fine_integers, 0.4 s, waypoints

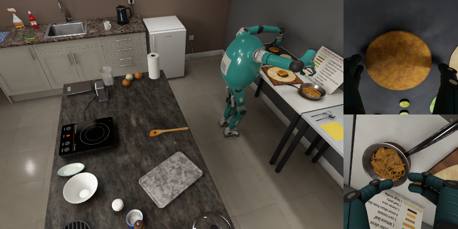R 409 -377 1051, 20 -6 -98, -61 77 -17, 26, tips 0 -22 129, 12 21 131, -12 21 131. L 592 427 884, 1 -1 -100, 22 -98 1, 126, tips 0 84 140, 12 -82 141, -12 -83 142. Base. Camera -1049 -1829 2151, 11 71 -69, 99 -16 0
40925,-37742,105139,-9866,27985,-1877,2580,0,-2213,12926,1151,2061,13051,-1152,2093,13065,59172,42727,88364,31161,3424,116,12610,0,8376,14046,1152,-8237,14135,-1151,-8257,14154,0,0,0

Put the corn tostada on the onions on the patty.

40930,-37738,105119,-9867,27989,-1874,2589,0,-2229,12926,1152,2044,12996,-1151,2137,13070,59159,42747,88367,31161,3432,111,12267,0,7028,14577,1151,-7000,14701,-1152,-6779,14655,2,14,1
